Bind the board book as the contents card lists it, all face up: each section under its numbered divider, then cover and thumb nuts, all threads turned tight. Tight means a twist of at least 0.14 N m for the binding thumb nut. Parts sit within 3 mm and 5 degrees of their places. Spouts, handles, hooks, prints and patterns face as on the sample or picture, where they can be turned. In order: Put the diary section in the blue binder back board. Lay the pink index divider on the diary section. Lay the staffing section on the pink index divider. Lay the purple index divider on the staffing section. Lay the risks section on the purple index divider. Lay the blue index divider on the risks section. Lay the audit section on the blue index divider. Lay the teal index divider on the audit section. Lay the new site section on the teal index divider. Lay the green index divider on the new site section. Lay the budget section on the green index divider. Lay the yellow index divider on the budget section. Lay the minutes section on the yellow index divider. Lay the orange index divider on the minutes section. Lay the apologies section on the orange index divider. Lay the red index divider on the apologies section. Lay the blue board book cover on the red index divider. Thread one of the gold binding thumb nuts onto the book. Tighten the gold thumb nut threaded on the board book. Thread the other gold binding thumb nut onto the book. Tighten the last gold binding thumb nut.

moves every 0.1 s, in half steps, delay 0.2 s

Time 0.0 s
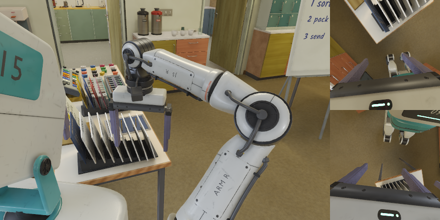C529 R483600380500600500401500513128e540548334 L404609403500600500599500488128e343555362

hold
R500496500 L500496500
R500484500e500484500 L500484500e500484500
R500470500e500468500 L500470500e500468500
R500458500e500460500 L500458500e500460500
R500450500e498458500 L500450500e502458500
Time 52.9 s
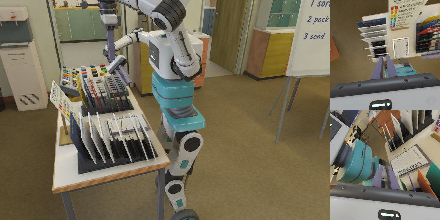C529 R446629565554556437428569499018e454579668 L444569485500600500466500594013e501518439

R431500568511476527500
R435504569511474527500
R441508573511474527500
R447510576511476527500
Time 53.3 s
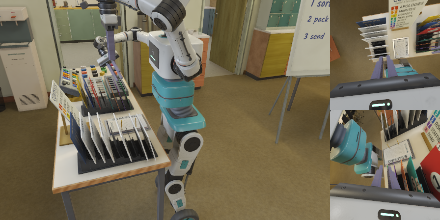C529 R433628578551569450417555491018e451578666 L444569485500600500466500594013e501518439

R452516577511476527500
R456522577511476527500
R463524574509478525500
R474530561508482519500
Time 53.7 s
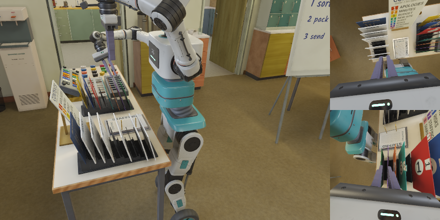C529 R419631597542584466410536477018e450577665 L444569485500600500466500594013e501518439

R487538543507488513500
R499546528505492509500
R507552513
R511548505
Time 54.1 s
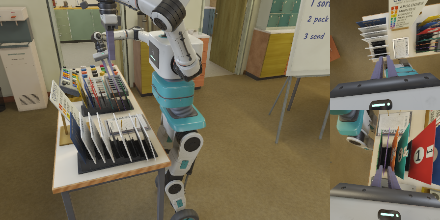C529 R414638609534591475409525467018e454577667 L444569485500600500466500594013e501518439

R510536503
R504520502
R502508500
hold
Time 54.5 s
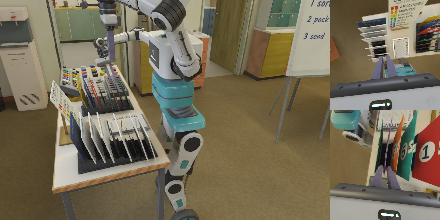C529 R416648610533591476409525466018e456579669 L444569485500600500466500594013e501518439

hold
hold
R500500500500500500482
hold
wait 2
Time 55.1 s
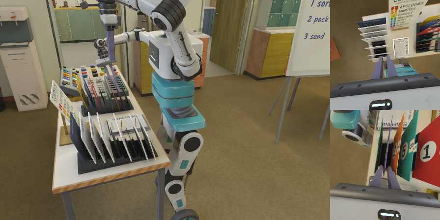C529 R417648610533591476409525466018e456579669 L444569485500600500466500594013e501518439

R496492498
R494478497
R490462497
R488448499498502500500
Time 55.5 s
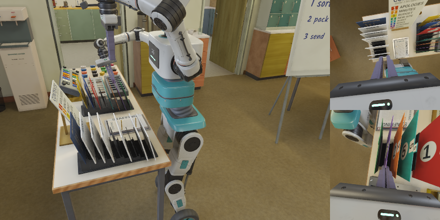C529 R417648610534591477409525466002e456579669 L444569485500600500466500594013e501518439

R488440501495504493500e491486495 Le500502500
R490442503492508487500
R489446495488512480500
R489448474485516476500
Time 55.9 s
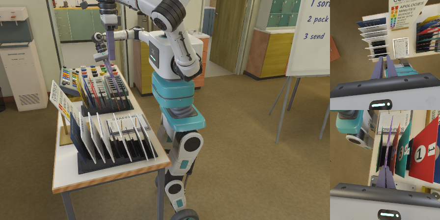C529 R414637610535590474409526467002e454577668 L444569485500600500466500594013e501518439

R492450447485518476500
R496452419485520478500
R500454403484520480500
R504458396486522480500
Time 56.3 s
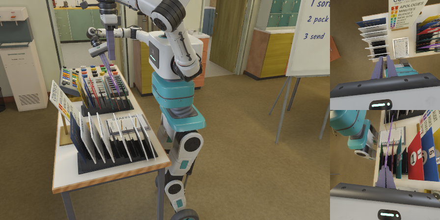C529 R412626606544581462411536473002e449576664 L444569485500600500466500594013e501518439

R514464397487522478500
R526468400487522476500e491500495
R537476412487524476500e503502504
R549484425487524474500e516508514
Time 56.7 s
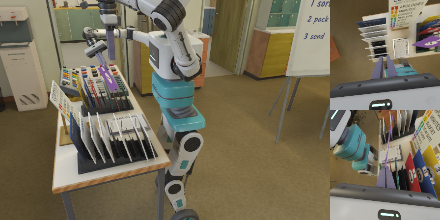C529 R413616585549569447414548483002e443576660 L444569485500600500466500594013e501518439

R558492436485522472500e524510519
R565500445485520472500
R568506450487520472500
R570510450489520473500
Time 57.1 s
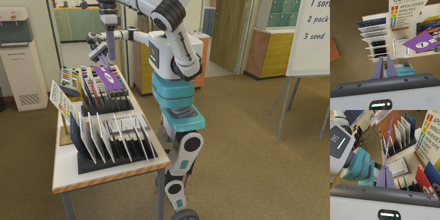C529 R424611564551551430424565492002e445577662 L444569485500600500466500594013e501518439

R570516450489520473500
R570520452487520472500
R570526458487520472500
R567532464489522473500
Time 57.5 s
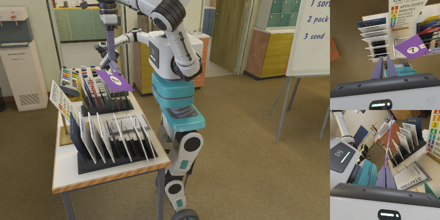C529 R439613552548533419439579497002e452580666 L444569485500600500466500594013e501518439

R564536473491522473500
R560540485491522473500
R555548495493524475500
R548556504493524475500
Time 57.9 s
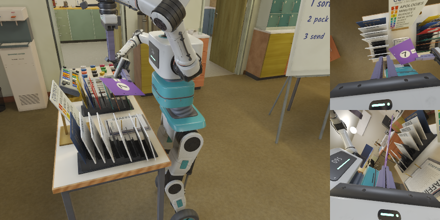C529 R452619545541518410455589498002e457583669 L444569485500600500466500594013e501518439

R537564512495524475500
R524574519497524475500
R507584523499524476500
R491592525501522478500
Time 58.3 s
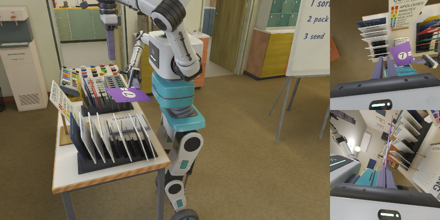C529 R464632545523504403477597499002e461586671 L444569485500600500466500594013e501518439

R483588522502520480500e482542482
R482576516502516484500e484540482
R485556510503510492500e492530487
R491536507502504496500
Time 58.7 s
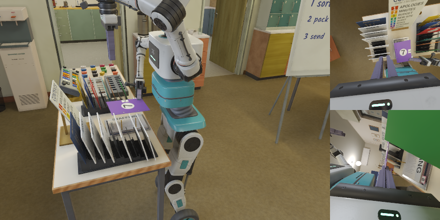C529 R464651550506501400495600501002e459595668 L444569485500600500466500594013e501518439

R496518503500502498500
R498508500
hold
R500500500502500500500
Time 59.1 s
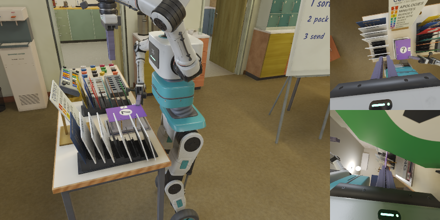C529 R461660552501501400499600501002e458600665 L444569485500600500466500594013e501518439

hold
hold
R502502500
R504504502
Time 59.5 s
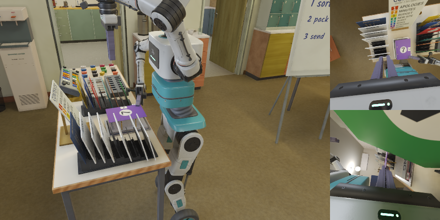C529 R461661551501502400499600502002e458600666 L444569485500600500466500594013e501518439

R504504502
R502506500
R500506500
R498506500
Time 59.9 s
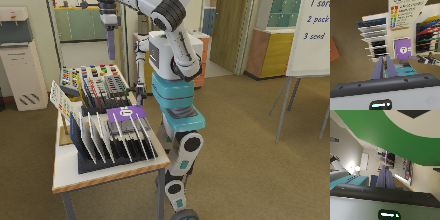C529 R462661552501502400499600502002e458600665 L444569485500600500466500594013e501518439

R500508500
R500510500
R500512500504500502500
R500516500508500503500
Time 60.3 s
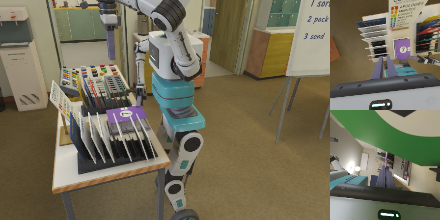C529 R462663552501502400499600502002e457602665 L444569485500600500466500594013e501518439

R500520500512500503500
R500522498515500506500
R502520498515500506500
R502518500513500506500
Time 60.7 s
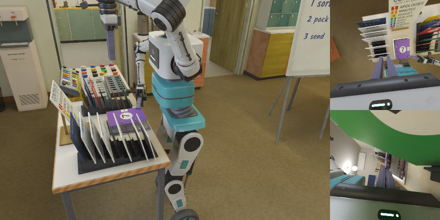C529 R462666552501506400498600506002e457602665 L444569485500600500466500594013e501518439

R500516500510500503500
R500512498506500503500
hold
R500500500502500500500
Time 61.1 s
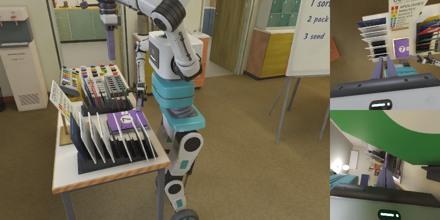C529 R462670551500517401493598517002e458601666 L444569485500600500466500594013e501518439

hold
hold
R500500500500500500517
hold
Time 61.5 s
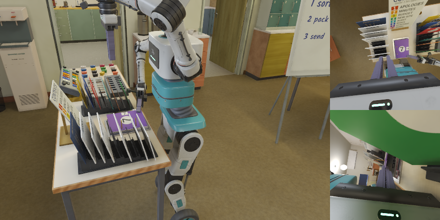C529 R462671551500519402493598519002e458600666 L444569485500600500466500594013e501518439

hold
hold
R500500502
R499504510504500500500
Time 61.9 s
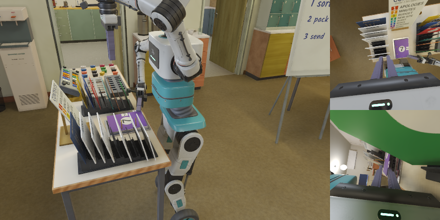C529 R462671551500519402493598519019e458600666 L444569485500600500466500594013e501518439

R498508520506500499500
R496506534504500498500
R493502543504500500500
R495496542502498502500
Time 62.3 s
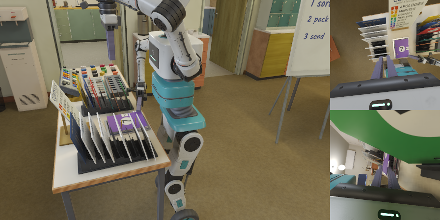C529 R462672554500522402493597522019e459599667 L444569485500600500466500594013e501518439

R500490532500496504500
R511474509497488508500
R522454485497480512500
R528438467498474516500
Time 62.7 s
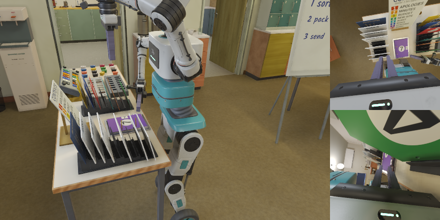C529 R461671562501523403491597523019e462593669 L444569485500600500466500594013e501518439

R534428456498470520500
R530426449497468522500
R522426448497468522500
R512426447499470522500
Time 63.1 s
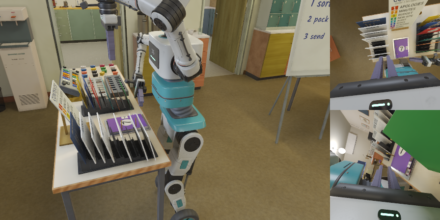C529 R467658556517522404476595518019e463588671 L444569485500600500466500594013e501518439

R501430444501470522500e456500479
R485438442501472522500e436500466
R473446440504474521500
R461454437504476521500
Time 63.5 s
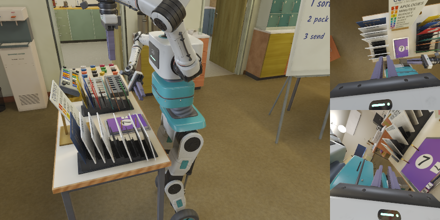C529 R470642544535527410456589510019e457586669 L445569485500600500466500594013e501519439

R449462435503478523500
R440468432503480523500
R436472432505482523500
R434476432505482523500e432462413
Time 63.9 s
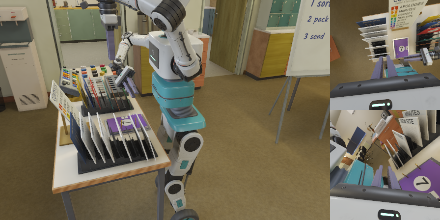C529 R460631528547538420438579501019e438584656 L444569485500600499466500594013e501518439

R432476431503482523500
R432476431505482525500
R432476431505484525500
R430478429505482527500
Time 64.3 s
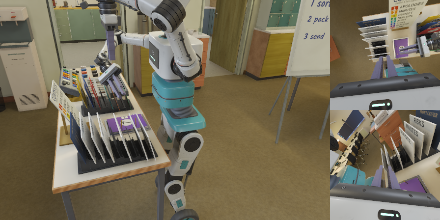C529 R445625513551550430426567493019e423577636 L444569485500600500466500594013e501519439

R428482427505482527500
R424488424507482527500
R423494424507482529500
R421500424506482531500e503478371
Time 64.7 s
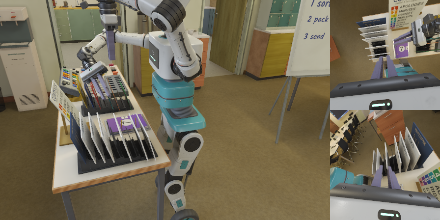C529 R431621499550561438417553485019e415571613 L444569485500600499466500594013e501519439

R420506426507482529500e516488367
R431512435505484525500e525498376
R442518447505486523500
R456526461504490519500
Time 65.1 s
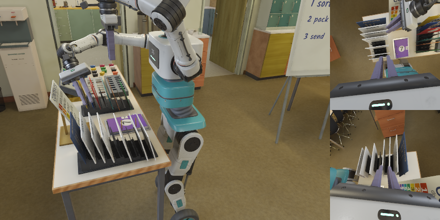C529 R414620482544574450410536474019e416567584 L444569485500600499466500594013e501518439

R475534475503494512500
R489546491
R502554500
R505548505
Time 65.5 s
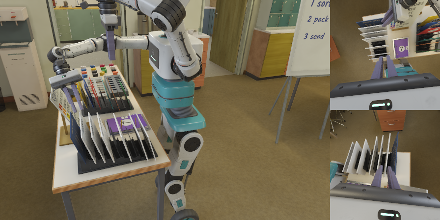C529 R405627473539581456409525467019e423570563 L444569485500600500466500594013e501518439

R506534503
R504518500
hold
hold
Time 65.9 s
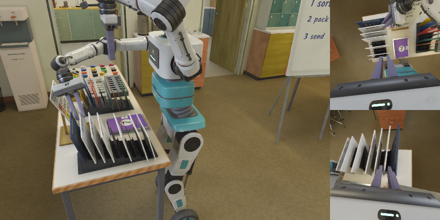C529 R406636473538581456409525467019e422575565 L444569485500600500466500594013e501518439

R500500500500500500482
hold
hold
hold
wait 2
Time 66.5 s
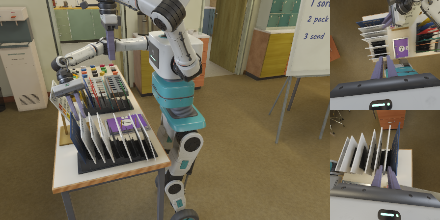C529 R406636473538581456409525467015e422575566 L444569485500600500466500594013e501518439

R498500500
R496490500
R492474497
R490458497
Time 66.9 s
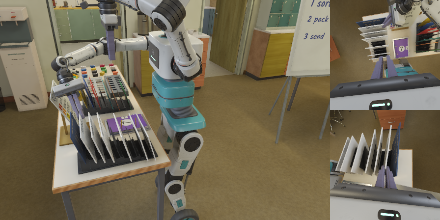C529 R406636473538581456409525467004e422575565 L444569485500600500466500594013e501518439

R490450499498500500500
R490452503491502495500
R487462510485504488500
R479468522480506481500
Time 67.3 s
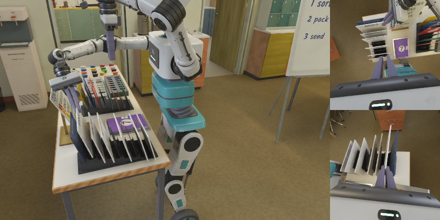C529 R404626473538580455409525467004e423571564 L444569485500600500466500594013e501518439

R474468529477510477500
R465464538477514473500
R454458547479516473500
R453458555481518474500
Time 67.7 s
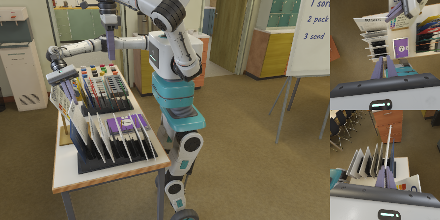C529 R399619478546566440411533468004e418574573 L444569485500600500466500594013e501518439

R459458559483522472500
R478466564487522472500
R502472567489520473500e494516616
R531482564489520473500e505520629
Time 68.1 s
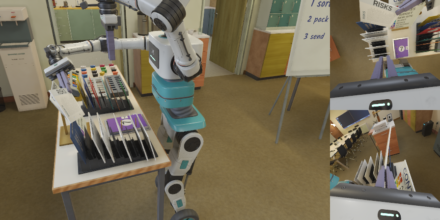C529 R390610491547546425415548476004e415578588 L444569485500600500466500594013e501518439

R555492561491518475500e520524635
R575500559491514475500e530526622
R586504557491512475500e541526614
R592506555491512477500e550524607
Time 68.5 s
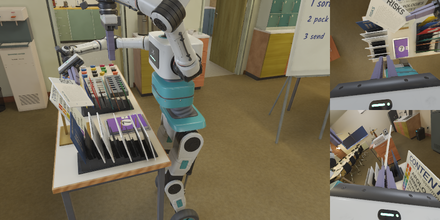C529 R398607505542531415423562485004e416583617 L444569485500600500466500594013e501519439

R596508554491512477500e557524597
R595510552493510477500e562520588
R595512550492510479500e565514578
R593514549492512479500e570508573
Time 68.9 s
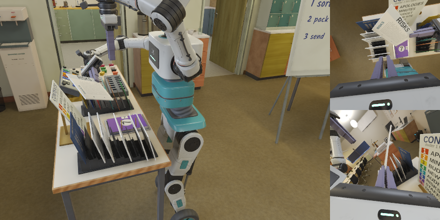C529 R418608517536518408434575489004e427588642 L444569485500600500466500594013e501519439

R589516549492512479500
R585522548493512477500
R581528548493512477500
R575534547494514479500
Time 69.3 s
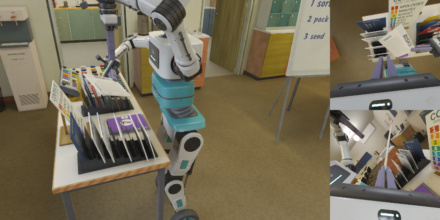C529 R438612528528507404446584491004e444590659 L444569485500600500466500594013e501518439

R567544546494514479500
R559556543495516477500
R551568542497518475500
R541578541499520476500
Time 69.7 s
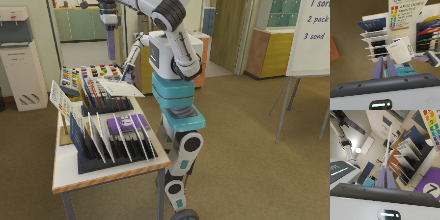C529 R453620539516498401461592492004e459588669 L445569485500600500466500594013e501518439

R532588538499522476500
R520592531499522476500
R509592525501524476500
R502584518503524476500e501548488
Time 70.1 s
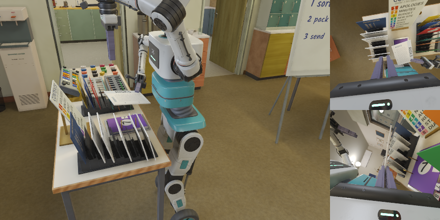C529 R462638548498495400479598496004e465590671 L444569485500600500466500594013e501518439

R497574512504520480500
R493556507504514486500
R496538503501508492500
R498522500
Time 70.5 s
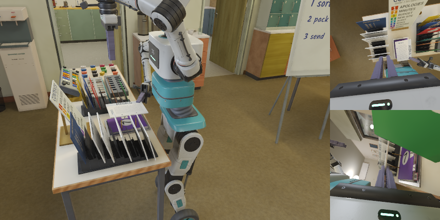C529 R462655551482498402493600499004e465602668 L444569485500600500466500594013e501519439

hold
hold
hold
R500498500500500500500
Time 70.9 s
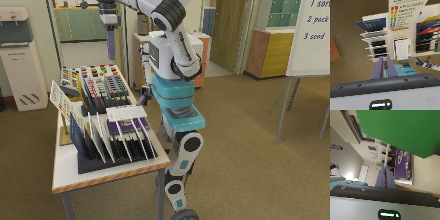C529 R461660552478499402497600499004e466606667 L444569485500600500466500594013e501518439

R500500500
R500502500500500498500
R500502500500500496500
R500502500
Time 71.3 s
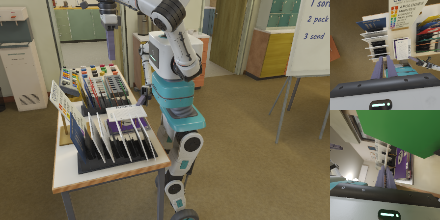C529 R461660552478499402497600500004e466605667 L444569485500600500466500594013e501518439

R500504500
R500506500
R500508500
R500510500
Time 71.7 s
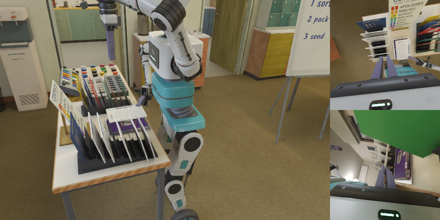C529 R461661552478500402499600500004e466605667 L444569485500600500466500594013e501518439

R500510500502502500500
R500510500506500503500
R500512500508500503500
R498518498512500503500
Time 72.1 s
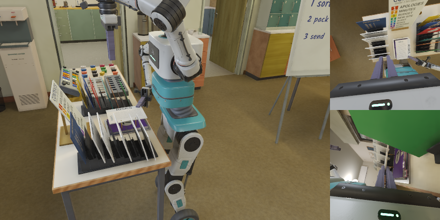C529 R461663552477501403498600501004e466607667 L444569485500600500466500594013e501518439

R500520498515500506500
R500518498515500506500
R502518498513500506500
R502514498509500505500
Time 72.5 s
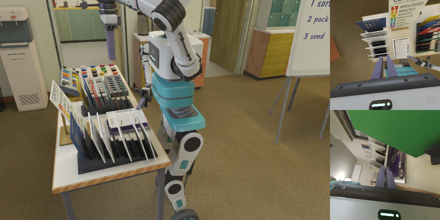C529 R461667551477510403495599511004e466606667 L444569485500600500466500594013e501518439

R500508498506500503500
hold
hold
R500500500500500500514
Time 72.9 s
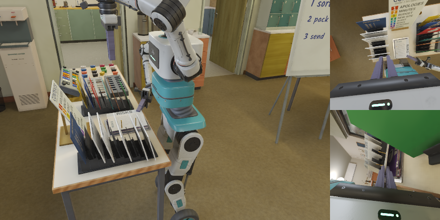C529 R461670551477516404492598518004e467606668 L444569485500600500466500594013e501518439

hold
hold
hold
R500500502502500500500
R499504506504500498500
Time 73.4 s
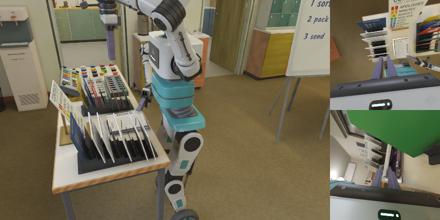C529 R461670551477516404492598518018e467606668 L444569485500600500466500594013e501518439

R498510514508500499500
R497510528508500499500
R493506537506500499500
R496498534502498500500
